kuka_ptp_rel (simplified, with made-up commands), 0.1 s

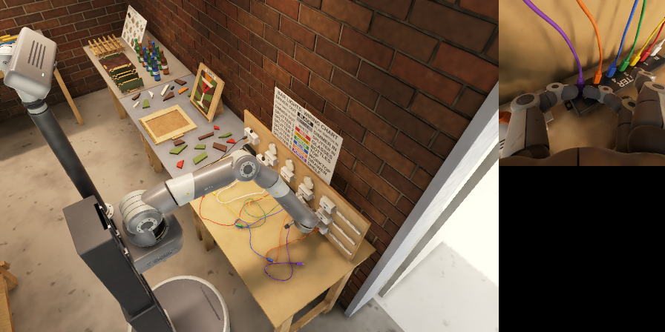R joints 4 80 -29 74 -63 -69 31, 757 -101 909, 44 48 -76, -1 85 53, 7, tips 0 -18 158, 30 95 176, 0 12 161, -30 95 176. Torso joints 987. Base. Camera 19 -713 2280, 38 56 -74, 83 -56 0

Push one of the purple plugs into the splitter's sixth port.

PTP_REL {A1 -0.53, A2 -1.04, A3 -1.14, A4 2.35, A5 1.22, A6 -1.43, A7 -0.71}
GRIP(23.3)
SET_thumb({thumb_x 0.0, thumb_y -5.7, thumb_z 0.0})
SET_index({index_x 0.0, index_y 11.5, index_z -6.2})
SET_middle({middle_x 0.0, middle_y 7.0, middle_z 0.0})
SET_ring({ring_x 0.0, ring_y 11.5, ring_z -6.2})
